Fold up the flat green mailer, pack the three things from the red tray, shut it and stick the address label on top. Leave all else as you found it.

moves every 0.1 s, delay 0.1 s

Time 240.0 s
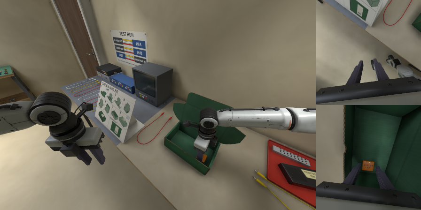C539 R555630317510599498563495577057e614543288 L438605295500600500600500505040e375535256

R507456489502500509500
R514464482501500506500
R522473475
R529483469500500501500
R534492466500500500511
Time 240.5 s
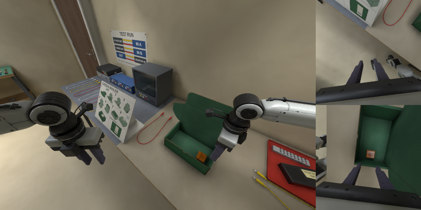C539 R565613305500600501564499577057e629539266 L438605295500600500600500505040e374535256

R536497467499498500500
R538500468499496499537
R541501471499493499500
R542502475499491500526e502502437
R544503482500491500500e497503445 Le499502500
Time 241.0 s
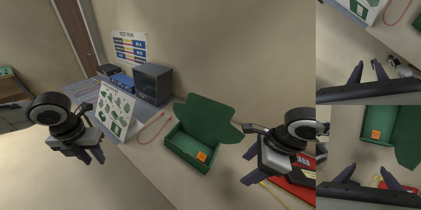C539 R585612290500600501557499582102e635538238 L438605295500600500600500505040e374535256

R546503490500492499500e495500457
R548504498500492499500e494498471
R550505504499492499500e497500482
R551504506499492499500e498500490
R550504506500492499500e498500494
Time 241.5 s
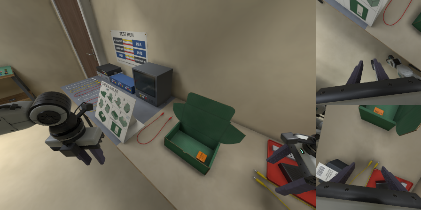C539 R611614287500600500543500590102e633538216 L438605295500600500600500505040e374535256

R550504507501492499500e499500498
R550504507500492499500e501500503
R550504507500492499500e501501505
R550504507501493499500e502501508
R549507506501494499500e503500513
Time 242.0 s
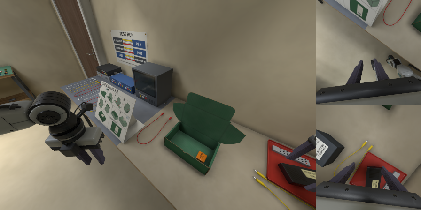C539 R639617291500600500529500596102e633539216 L438605295500600500600500505040e374536256

R548511505500495499500e503500516
R547515504500496499500e503502518
R543517503e503503519
R526512502
R508504502
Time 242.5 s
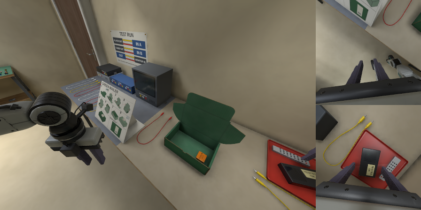C539 R664624292499600500523500597102e635540225 L438605295500600500600500505040e374535256

hold
hold
R500500500
hold
R502506500
R505518499500501500500
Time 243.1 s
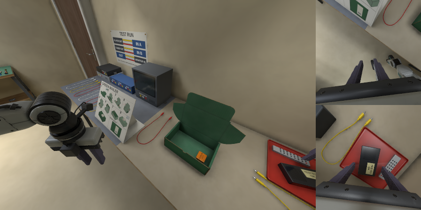C539 R665624293500600500522500597102e635540225 L438605295500600500600500505040e374535256

R506525498500502500500
R506524498
R503520499
R501518500
R501514500
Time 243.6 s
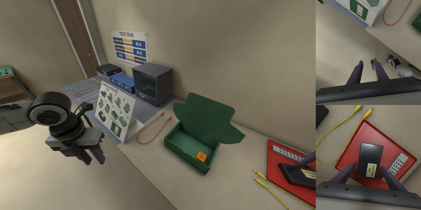C539 R667637292500600500524500597102e635541231 L438605295500600500600500505040e374535256

hold
R500501500
hold
R500500500500501500460
R500500500500501500460
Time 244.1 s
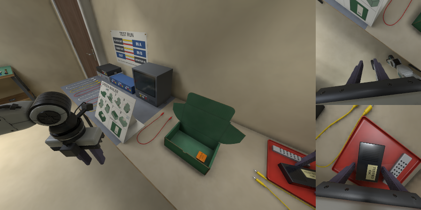C539 R668639292500600500524500597102e635541231 L438605295500600500600500505040e374535256

R500500500500500500460
hold
R500500500500500500460
R500500500500500500460
R500500500500500500490
R500500500500500500490
R500500500500500500490
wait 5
R495486499
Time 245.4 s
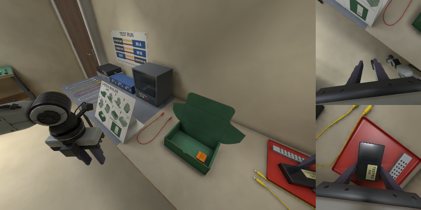C539 R668639292500600500525500597085e635541231 L438605295500600500600500505040e374535256

R490471498500501500500
R481465497500502500500e498498478
R471467497499503500500e497500478
R462471498499505501500
R456477497500507501500
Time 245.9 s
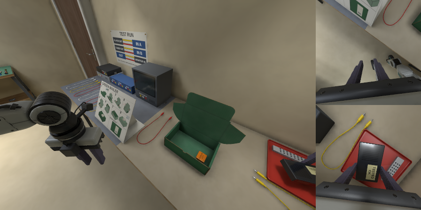C539 R659626291501600500528500596085e634540222 L438605295500600500600500505040e374535256

R451485495500507501500
R448491494500508501500e497499489
R447494495500508501500e498500492
R446495495500508502500e499500496
R446496494499509502500e500501500
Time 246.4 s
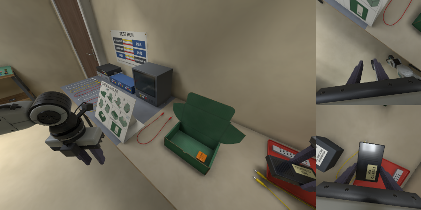C539 R633618288502600501541499591085e632538214 L438605295500600500600500505040e374535256

R446496494499509501500e502500504
R446496494500508501500e502500508
R446496495500508501500e503502515
R447497499499508502500e506502526
R450498506499506502500e507500538
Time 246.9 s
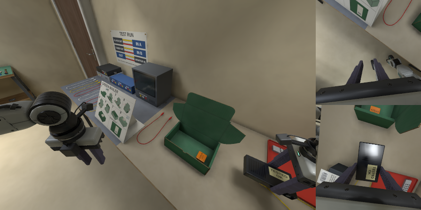C539 R603615285502600500556499583085e633538217 L438605295500600500600500505040e375535256

R453498516500504501500e505501551
R456499525500503501500e501502562
R458499531
R459499534500501501500
R459500535
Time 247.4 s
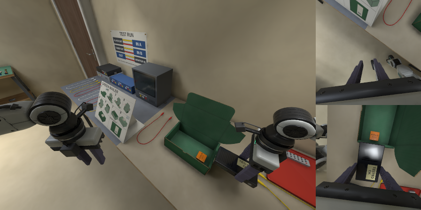C539 R578615295501600499562500578085e634539247 L438605295500600500600500505040e374535256

R459500535
R459499535501501501500
R460499535e471497549
R462500534e469496543
R464501533
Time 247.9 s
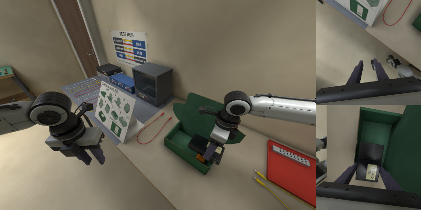C539 R555615315501600499563500577085e620539280 L438605295500600500600500505040e374535256

R466503531501501500500
R470505528
R483503517
R496500506
hold
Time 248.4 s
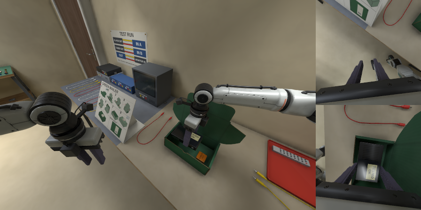C539 R538617329501600499564500577085e604539297 L438605295500600500600500505040e375535256

hold
hold
hold
R500517500
R500534501
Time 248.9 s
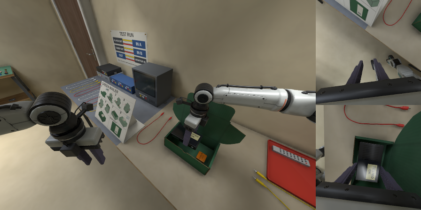C539 R538617330501600500564500577085e605539297 L438605295500600500600500505040e375536256

R500539501500499500500
R500536501e496511502
R500531500
R500524500500500501510
R500514500
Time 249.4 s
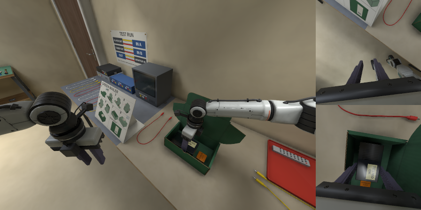C539 R538637330501600500563500577085e602548298 L438605295500600500600500505040e375535256

R501506499500500500500
hold
hold
hold
hold
R500477500
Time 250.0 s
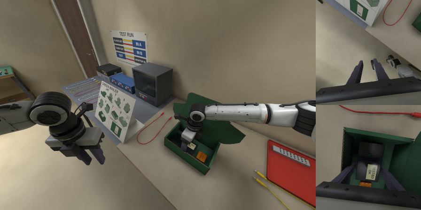C539 R538640331500600500563500577095e602548298 L438605295500600500600500505040e374535256

R501455499
R505451494
R509456488
R517465480e520483484
R525475473
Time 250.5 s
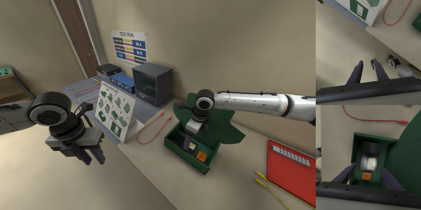C539 R541618327500600501563500577095e610539292 L438605295500600500600500505040e375535256

R532486468
R536494466
R538498465
R538499465
R538499466
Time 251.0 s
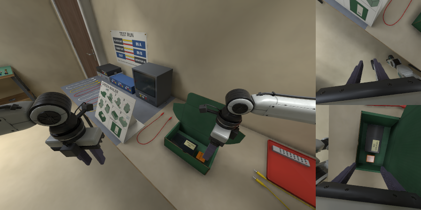C539 R560612309500600501563500577095e628538269 L438605295500600500600500505040e374536256

R539500466499500499483
R540501467
R541501470499500500461
R543502475e504503437
R544503482500500499500e498504445
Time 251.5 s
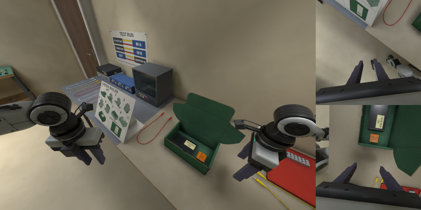C539 R580612292500600500563500577078e635539241 L438605295500600500600500505040e374536256

R545503494e497503459
R547503504e497500475
R548503512500499499500e498499488
R548503517e500499497
R548504518e501500502
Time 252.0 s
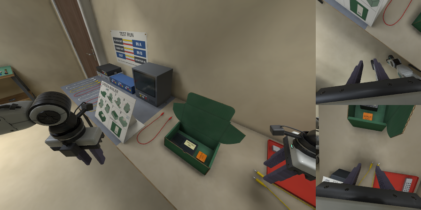C539 R606614290500600501563500578056e634539220 L438605295500600500600500505040e374535256

R549504518e501501506
R549503518501500498500e501502510
R548503519
R548504519501499498500
R548504519
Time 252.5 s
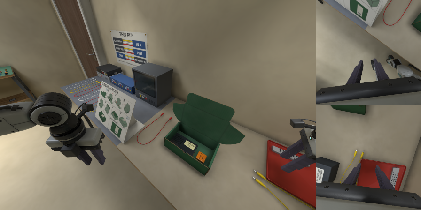C539 R633617300500600501562499578056e635540225 L438606295500600500600500505040e374536256

R548503519
R548504518
R548507518501500498500e499503528
R547510517
R546514516501500499500
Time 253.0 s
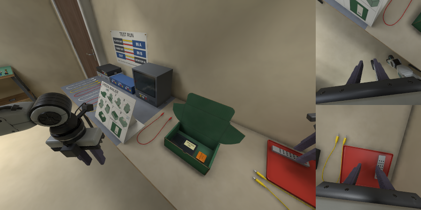C539 R660619310501600502562498579056e635540238 L438605295500600500600500505040e374536256

R542517514
R527511509
R510503504
hold
hold
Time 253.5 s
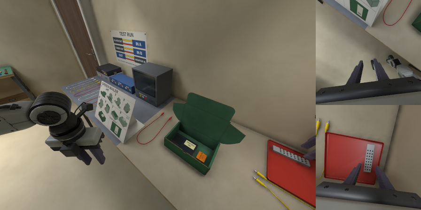C539 R677624315501600502562498579056e633540254 L438605295500600500600500505040e374535256

hold
hold
R499513502
R499526502501499499500
R499528501
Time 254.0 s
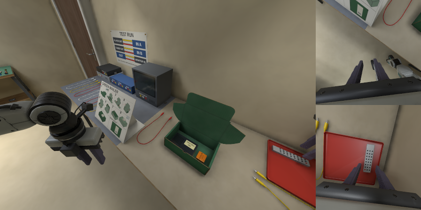C539 R677627316502600503562497579056e633540256 L438605295500600500600500505040e375536256

R499525501
R500521501
R500518501
R500510500
R500503500
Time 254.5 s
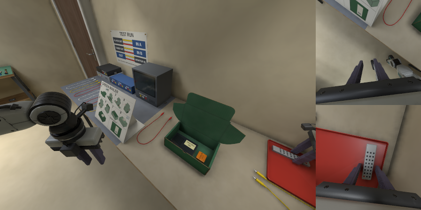C539 R677641316503600503561496579056e631543261 L438605295500600500600500505040e374535256

hold
R500500500500500500460
R500500500500500500460
R500500500500500500460
hold
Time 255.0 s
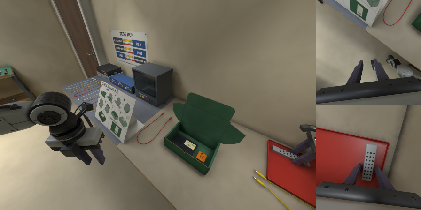C539 R677641316503600503561496579052e631543261 L438605295500600500600500505040e374536256

R500500500500500500460
hold
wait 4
R496486498
R490472496
R479468493
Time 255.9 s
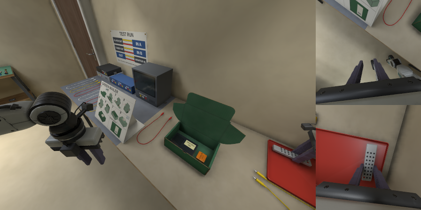C539 R676637315503600503561496579037e631542258 L438605295500600500600500505040e374535255

R470470490
R463473488
R457477486499501501500e502501464
R453484484e500503468
R451490483e500500472
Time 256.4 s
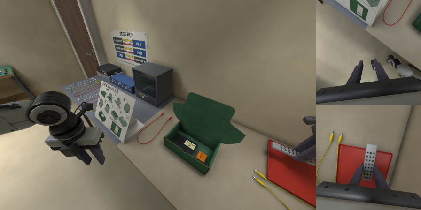C539 R657621309504600504562494579037e635539237 L438605295500600500600500505040e375535256

R449495481e499498477
R449498480e498499479
R448498480499501502500e498499481
R448498480e498499485
R449498480e498500489
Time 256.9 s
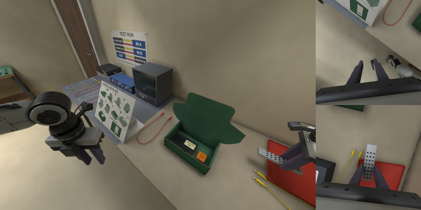C539 R629618299504600504562494578037e634539223 L438605295500600500600500505040e374535256

R449498480e499500492
R448498480e499501497
R449498481499501501500
R450498486
R451498493
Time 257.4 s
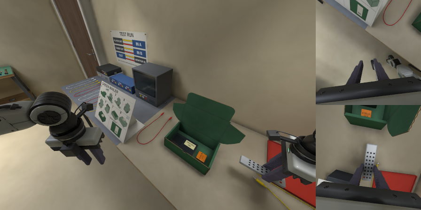C539 R601617289504600504563494577037e634539220 L438605295500600500600500505040e375535256

R453499506
R456500519
R458500528
R459500533
R459500534
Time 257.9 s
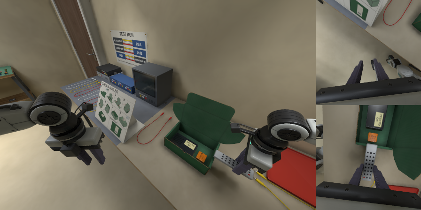C539 R576616297504600503563496577037e634539247 L438605295500600500600500505040e374535256

R459500535
R459500535e474497556
R459500534e470496550
R461500534e468498544
R463502533e468500538
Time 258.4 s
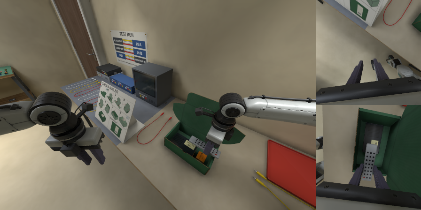C539 R553616316504600502563496577037e620538281 L438605295500600500600500505040e375535256

R466504532
R470505528
R482503517
hold
R501500500
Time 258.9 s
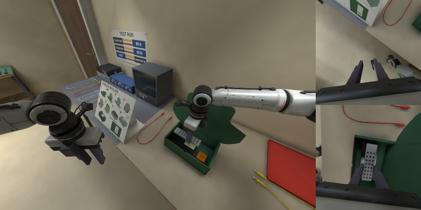C539 R539618330503600503563496577037e604539297 L438605295500600500600500505040e375535256

hold
hold
hold
R501513500
R501526501
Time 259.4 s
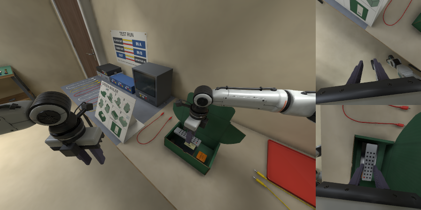C539 R539619330503600503563496577037e605539297 L438605295500600500600500505040e375535256

R501529501
R500525501
R500521500
R500517500501500500510
R500510500
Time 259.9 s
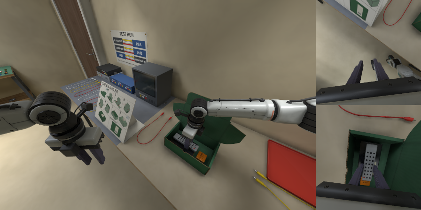C539 R539633330503600503563496577037e603545297 L438605295500600500600500505040e374535256

hold
hold
hold
hold
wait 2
R499479499499500501500e503489499
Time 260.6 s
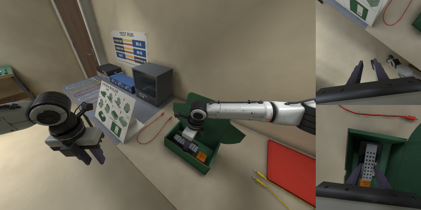C539 R539634330503600503563495577047e603546297 L438605295500600500600500505040e374535256

R498459497498500502497e505480498
R495454491498500502500
R492458484498500501493
R488461477
R486466475
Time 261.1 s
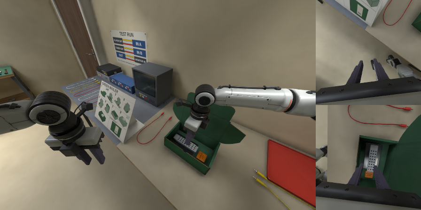C539 R536613325500600501563499577040e605538296 L438605295500600500600500505040e374535256

R491480484
R498494495
hold
hold
B500500499
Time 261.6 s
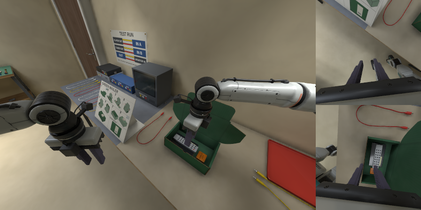C539 R533606319501600501563499577040e605535296 L438605295500600500600500505040e374535256

B500500494
B499500484
R500500500 B498500471
R501500499 L501500500 B497500460
B496500450
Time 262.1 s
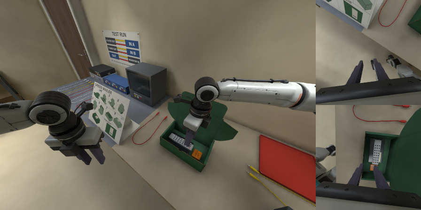C539 R533606319501600500563499577040e603535298 L438605295500600500600500505040e374535254

B496500442
B495500435
L501500501 B495501430
R501500500 B495501427
B495500425
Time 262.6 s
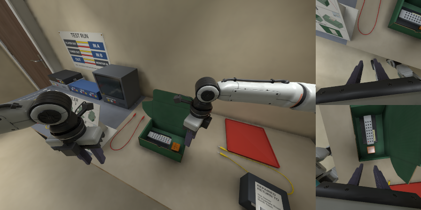C539 R534606319500600501563499577040e605535296 L439605296500600500600500505040e375535256

B494500425
B495500427
B495500432
B496501438
B496501445
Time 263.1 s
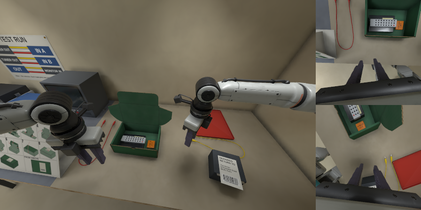C539 R534606319500600501563499577040e603535299 L439605296500600500600500505040e374535253

L499500499 B497500454
R499500500 B497500465
B498500476
L499500500 B499500487
R499500500 L499500500
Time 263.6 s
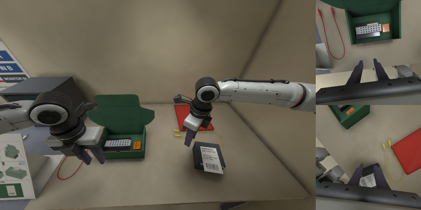C539 R533606319500600501563499577040e605535297 L438605295500600500600500505040e374535256

hold
hold
hold
hold
R486492509501492503500 L488494518500511500500
R472483518502484507500 L476487536500522500500
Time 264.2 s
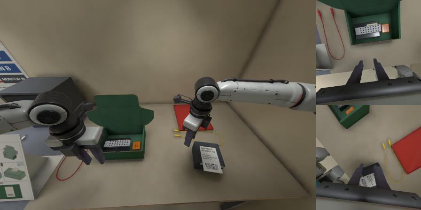C539 R533606319501600500563499577040e605535296 L438605295500600500600500505040e375535256

R467481521502482508500 L471485542500525500500
R468481521502482507500 L472485542500526500500
R469481520502481507500 L472485542500526500500
R469481521502482508500 L472485542501526501500e509492511
R469482521502482508500 L473485541501526501500
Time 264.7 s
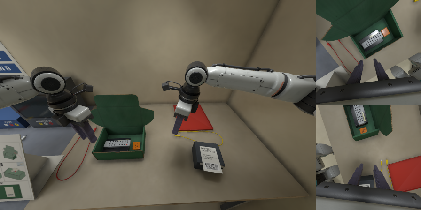C539 R517596330487599501534503594040e596533302 L423597317501600499592499460040e377534259

R470483521503483508500 L474485541501526501500
R474486523502486508500e484498507 L477486538501528500500
R478490524502489508500 L481486535501531500500
R484494526502492508500 L486485531501533501500
R488498527501494507500 L491485529500534501500
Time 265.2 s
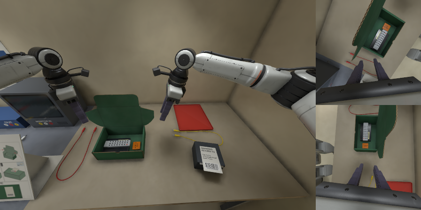C539 R501588342472596499504503600040e586533307 L410588339501600499558498419040e386530268

R490500528501496507500 L492485528500535501500
R490500526501497507500 L493487525500533501500
R494500515 L496492515501520501500
R498500505 L499497505501507501500
hold
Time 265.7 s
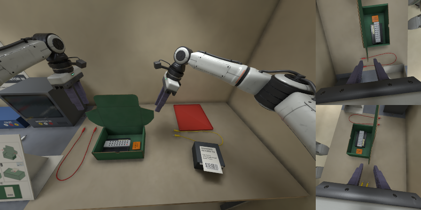C539 R496587355461592496496502600040e579536309 L406581351501600498505498400040e400527279

hold
R496510500500500501500 L500512501
R491520500 L500522501e495507497
R490523500500500500500 L499525501
R491520500e495506501 L499522500
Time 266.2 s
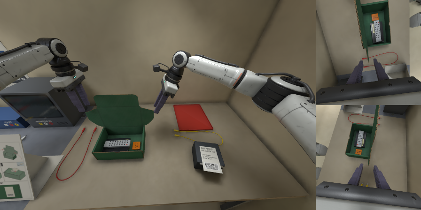C539 R494591355461592497496502600040e578539310 L406586352500600498504498400040e399528279

R492518499e495505501 L500520499
R493515499 L500517499
R496509500 L500510500
R499503500
hold
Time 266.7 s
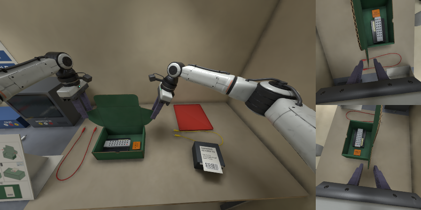C539 R490600355461592497496502600040e575542310 L405596352500600498504498400040e398533278

R500500499500500500495 L500500500500500500495
R500500500
hold
hold
R500500500500500500495 L500500500500500500495
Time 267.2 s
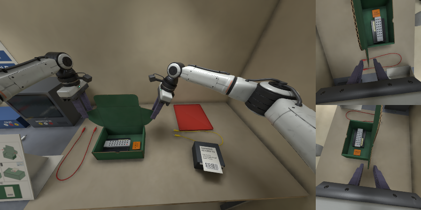C539 R490600355461592497496502600035e575542310 L405596352500600498504498400035e398533278

hold
R500500500500500500495 L500500500500500500495
hold
R500500500500500500495 L500500500500500500495
hold
